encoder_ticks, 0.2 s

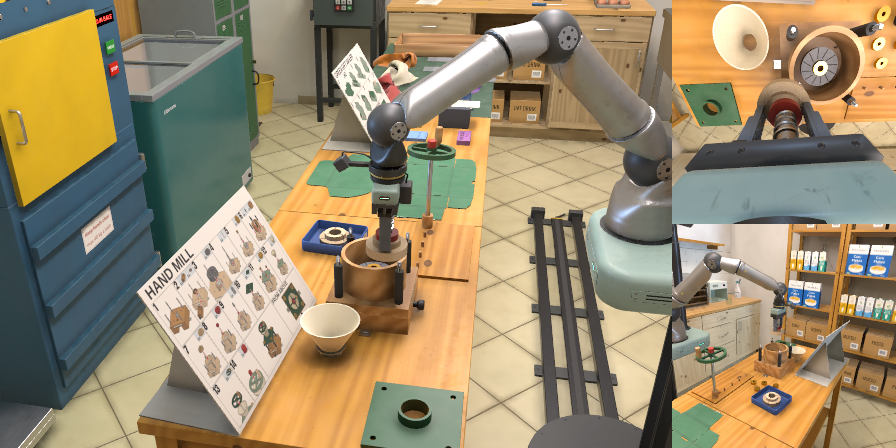R joints -23 39 14 77 -10 65 35, 557 317 221, 0 0 -100, 6 -100 0, 53. Torso joints 576. Base. Camera 382 1473 851, 20 -87 -46, -98 -22 -2
1791,2487,2211,2926,1935,2792,2445,53,576,0,0,2048

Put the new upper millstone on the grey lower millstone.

1847,2489,2217,2941,1929,2776,2420,43,576,0,0,2048
